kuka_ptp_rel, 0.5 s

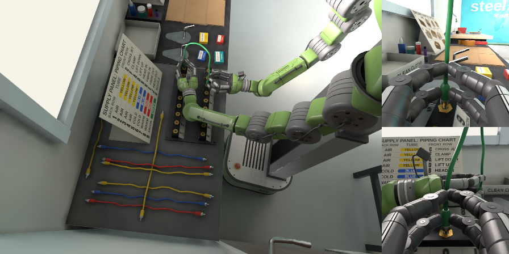R joints -42 -42 27 84 43 48 26, 441 -59 881, 99 15 8, 15 -99 1, 0, tips 18 -3 145, 18 8 147, -18 11 146, -18 -11 146. L joints -12 11 12 50 123 -69 -3, 578 -118 884, 38 -92 5, -93 -38 -1, 0, tips 18 8 147, 18 -4 145, -18 -11 145, -18 11 145. Torso joints 714. Base. Camera 405 560 1776, 7 -38 -92, -97 -24 3

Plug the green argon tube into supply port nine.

R: PTP_REL {A1 0.23, A2 0.81, A3 -0.73, A4 -0.89, A5 -1.04, A6 0.32, A7 1.09}
L: PTP_REL {A1 -0.07, A2 1.05, A3 -1.08, A4 -1.36, A5 0.94, A6 -0.32, A7 -1.45}
